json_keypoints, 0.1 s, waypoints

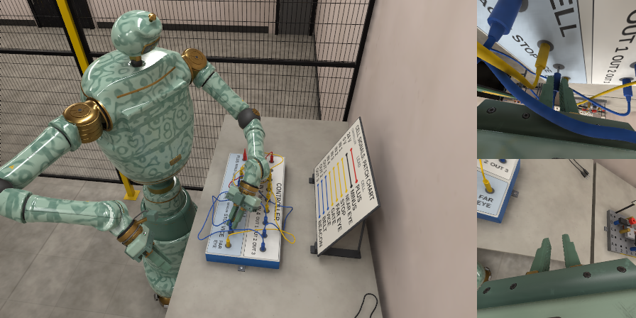R 479 -347 187, 68 18 -71, 66 -55 50, 22. L 489 -72 89, 0 -69 -72, 100 1 0, 12. Base. Camera 961 -602 1024, -47 58 -67, 79 62 -2
{"right": {"points": [396.7, -368.5, 271.8, 464.8, -335.5, 176.4, 492.5, -358.5, 197.3]}, "left": {"points": [488.7, 11.0, 175.6, 504.8, -71.9, 88.9, 473.2, -72.2, 89.0]}, "base": [0.0, 0.0, 0.000]}

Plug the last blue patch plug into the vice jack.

{"right": {"points": [396.7, -368.6, 272.4, 464.8, -335.5, 177.1, 492.5, -358.6, 197.9]}, "left": {"points": [488.6, 10.9, 167.7, 499.0, -72.0, 80.9, 479.0, -72.1, 81.0]}, "base": [0.1, -0.4, 0.001]}
